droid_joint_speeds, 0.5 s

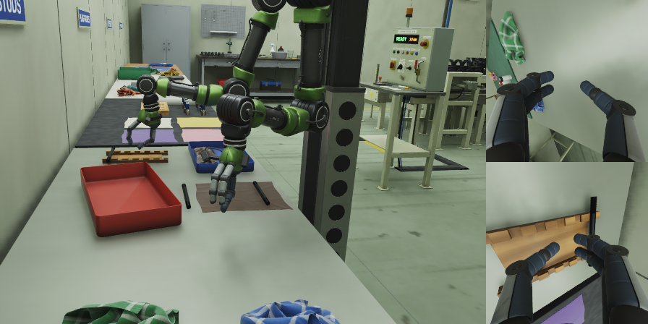R joints 2 12 88 1 -111 0, 589 -236 893, 49 -1 -87, 87 -3 49, 22, tips 0 -20 145, 12 19 146, -12 19 146. L joints 37 -13 118 0 -105 24, 362 474 920, 32 56 -77, -38 -66 -64, 40, tips 0 29 145, 12 -28 146, -12 -28 146. Torso joints 717. Base. Camera 526 1438 1316, -21 -94 -29, -98 21 4

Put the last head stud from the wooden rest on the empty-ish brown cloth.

[0.06, 0.48, -0.76, -0.02, 0.12, -0.07, 0.83, 0.000, 0.000, 0.000, 0.000, 0.000, 0.000, 0.000, 0.000, 0.000, 0.00, 0.00, 0.00, 0.00, 0.00, 0.00, 0.68, 0.000, 0.000, 0.000, 0.000, 0.000, 0.000, 0.000, 0.000, 0.000, 0.000, 0.000, 0.000, 0.000]
